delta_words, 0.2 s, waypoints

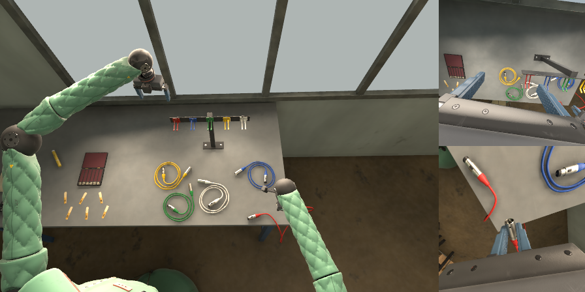R 251 1261 352, 9 100 -2, 15 0 99, 18. L -314 918 736, 0 100 0, 99 0 -14, 110. Camera 1363, -3 88 47, 100 4 0

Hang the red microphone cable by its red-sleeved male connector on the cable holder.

R right 11 up 7 near 17 cw 1 tipleft 1 close 18 L right 1 up 1 near 1 tipaway 0
